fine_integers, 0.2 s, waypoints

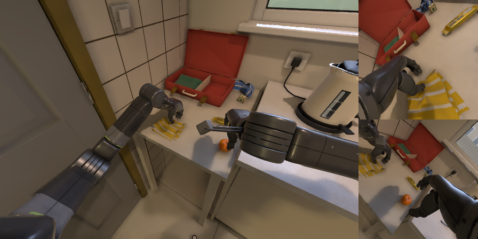R 456 -58 982, 24 1 -97, 97 5 24, 70, tips 15 5 125, 23 89 126, 6 89 125, -10 40 66, -21 39 60. L 625 163 858, 4 -2 -100, -93 36 -5, 31, tips 14 -22 124, 23 -68 126, 6 -68 126, -10 -41 66, -21 -39 60. Base. Head 13 38. Camera 120 20 1337, 71 18 -68, 23 -97 -2
45553,-5818,98238,20429,21505,2625,6955,1512,477,12472,2342,8927,12552,624,8937,12514,-967,3998,6599,-2146,3923,5967,62492,16340,85798,-17632,25670,-579,3084,1449,-2232,12405,2340,-6784,12582,625,-6848,12570,-1024,-4064,6595,-2143,-3926,5999,0,0,0,2293,6634

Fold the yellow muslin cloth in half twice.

45555,-5802,98242,20430,21506,2621,6994,1519,458,12469,2338,8945,12551,619,8976,12518,-1045,4006,6625,-2134,3925,5991,62674,16259,85671,-17629,25675,-576,3969,1472,-1557,12430,2339,-7031,12579,622,-7081,12569,-1027,-4067,6570,-2115,-3891,5934,-1,4,0,2276,6661
